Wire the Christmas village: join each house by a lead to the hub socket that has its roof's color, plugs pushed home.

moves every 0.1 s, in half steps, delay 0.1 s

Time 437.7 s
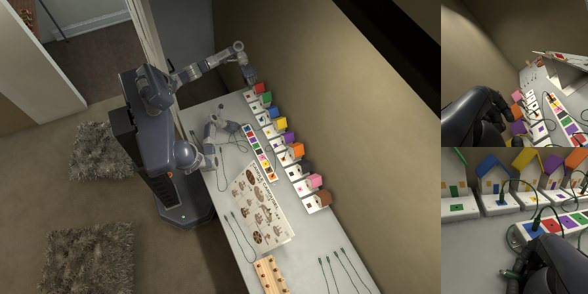C564 R512903489516588544594500466003t518533607i519557608m507544574r490540566l479539560e474851398 L532832511519587454467550580012t518472606i518435607m507456575r490459566l479461559e449817528

Rt500503498i500496498m500500499r500500499l500500499
Rt501507497i501493496m500500497r500500497l500500497
R500504498t501508497l501500497
Ri501493497m500500497r500500497
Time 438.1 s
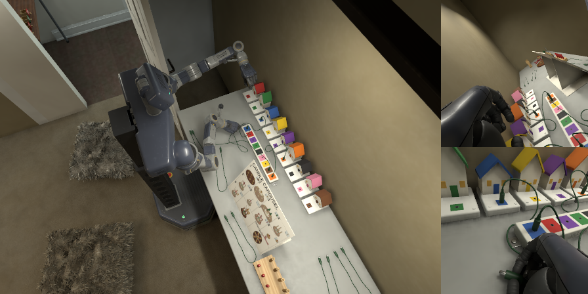C564 R512904489516588544594500466001t518534606i519556607m507544572r490540564l479539558e474851398 L532832511519587454467550580012t518472606i518435607m507456575r490459566l479461559e449817528

Rm500500497r500500497l501501497
Rm500500497
Rm500500497r500500497
Rt500507497m500500497r500500497l500500498
hold
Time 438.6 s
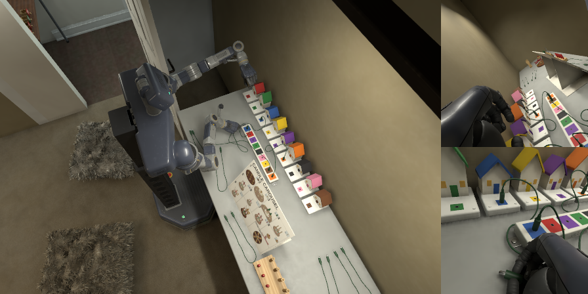C564 R512904489516588544594500466001t518534606i519556608m507544568r490540560l479540555e474851398 L532832511519587454467550580012t518472606i518435607m507456575r490459566l479461559e449817528

Ri501493496m500500497r500501497l500500498
hold
Rm500500497l500501498
R500498496
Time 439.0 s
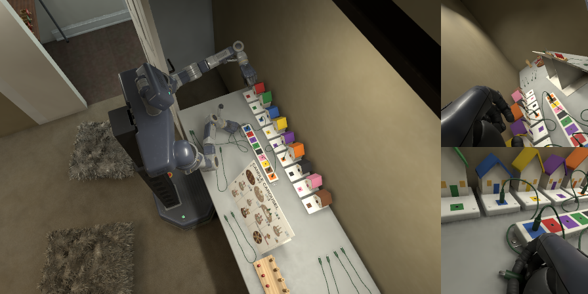C564 R512904489516588544594500466001t518534606i519556608m507544564r491541557l479540552e474851398 L532832511519587454467550580012t518472606i518435607m507456575r490459566l479461559e449817528

R500470494m500501498r499501499
R501438492496498498500
R511406491484492495500r499501499l500501499
R523388490471488492500
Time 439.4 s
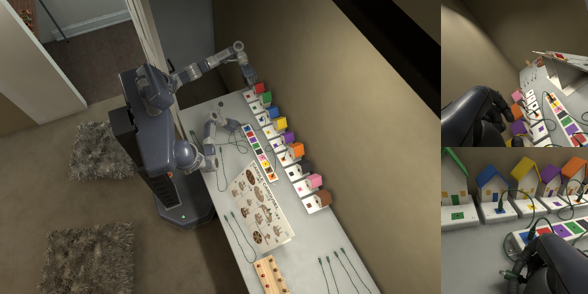C564 R513891488516590539595496469001t517534606i519556608m507545563r490542556l478541551e475851397 L532832511519587454467550580012t518472606i518435607m507456575r490459566l479461559e449817528

R533388489461482489500
R537396487455476487500
R539410485451470486500
R541426481449468484500e548462526
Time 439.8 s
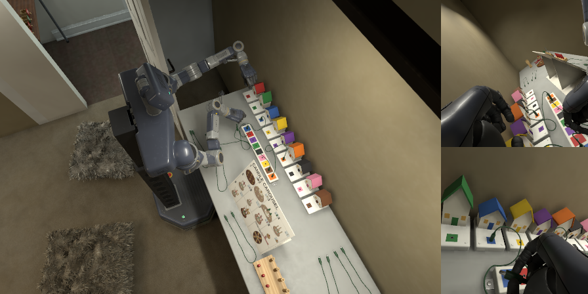C564 R521869484520597512598481490001t517534606i519556608m507545563r490542556l478542551e483845404 L532832511519586453467550580012t518472606i518435607m507456575r490459566l479461559e449817528

R540446477445466484500
R538460477443464484500
R536478473439466485500
R536492469437468485500
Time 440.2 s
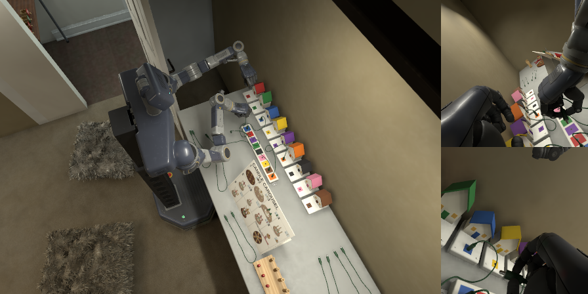C564 R530859478533592477593474526001t517534606i519556608m507545563r490542556l478542551e491839406 L532832511519587454467550580012t518472606i518435607m507456575r490459566l479461559e449817528

R533512465437472487500
R529532464435476487500
R525556464437482487500
R521572466445488486500
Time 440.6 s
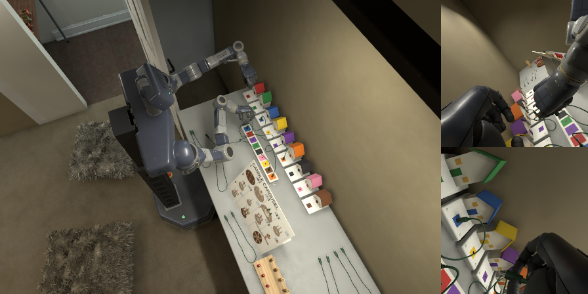C564 R538865469547568444584485552001t517534606i519556608m507545563r490542556l478542551e494837406 L532832511519587454467550580012t518472606i518435607m507456575r490459566l479461559e449817528

R512568475463494491500
R505552486482498495500
R500530494494498498500
hold
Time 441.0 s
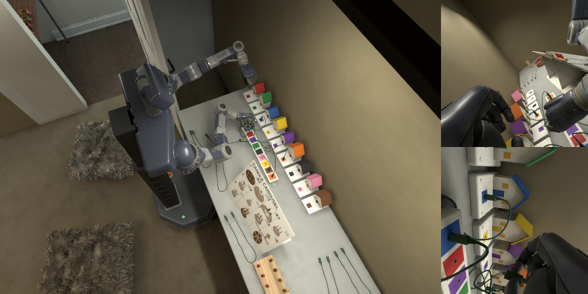C564 R540875465552554434582492557001t517534606i519556608m507545563r490542556l478542551e491838407 L532832511519587454467550580012t518472606i518435607m507456575r490459566l479461559e449817528

hold
hold
R498522500498500502500
R496544502496500506500
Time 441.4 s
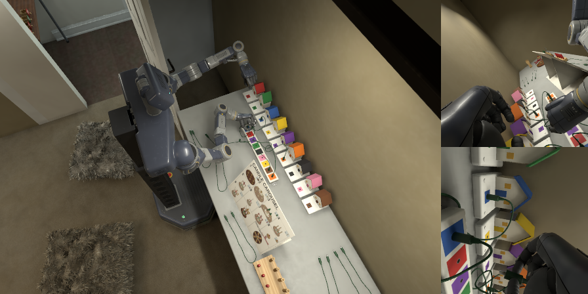C564 R540877465551554433582493557001t517534606i519556608m507545563r490542556l478542551e491839407 L532832511519587454467550580012t518472606i518435607m507456575r490459566l479461559e449817528

R494556504497500508500
R496558502497500508500
R498548500496500506500
R498532498
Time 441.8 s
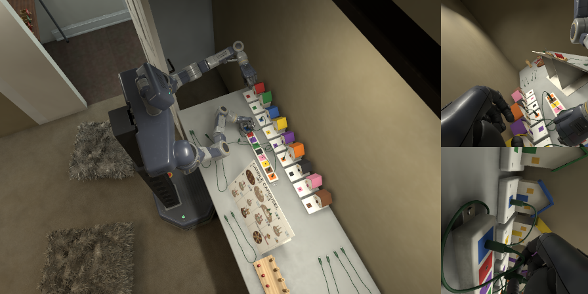C564 R539889466548555431582499557001t517534606i519556608m507545563r490542556l478542551e488838411 L532832511519587454467550580012t518472606i518435607m507456575r490459566l479461559e449817528

R498516498
hold
hold
hold
R500506498
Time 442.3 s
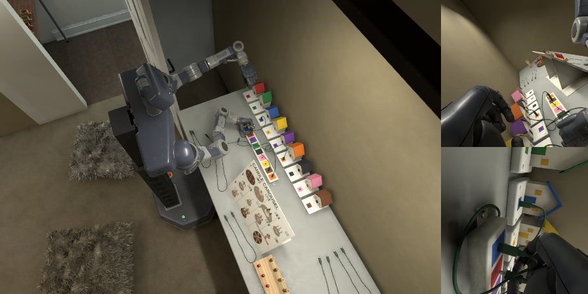C564 R539891466548555432582500557001t517534606i519556608m507545563r490542556l478542551e487838411 L532832511519587454467550580012t518472606i518435607m507456575r490459566l479461559e449817528

R500512498
R500512498
hold
R500506498
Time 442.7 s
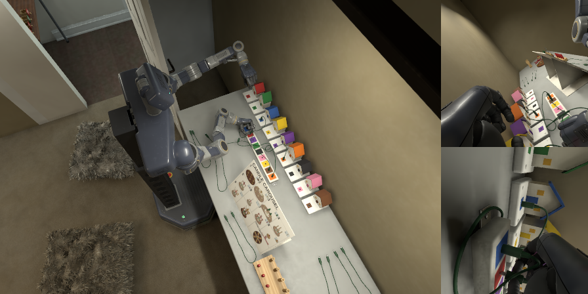C564 R539892466548555432582499557001t517534606i519556608m507545562r490542556l478542551e487838412 L532832511519587454467550580012t518472606i518435607m507456575r490459566l479461559e449817528

hold
hold
R498504498
R498504498502500500500
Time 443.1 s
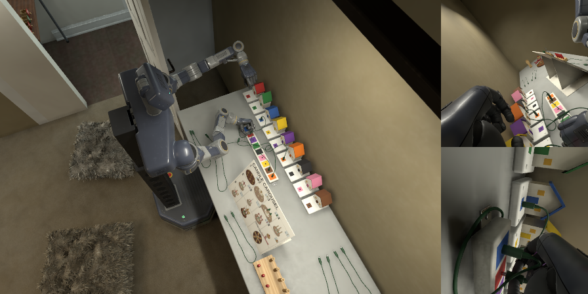C564 R539892466548555432582499557001t517535606i519556608m507545562r490542556l478542551e487838412 L532832511519587454467550580012t518472606i518435607m507456575r490459566l479461559e449817528

R496504498512498503500e515506481
R494504498525498506500
R494504498529498510500
R494504498527498510500
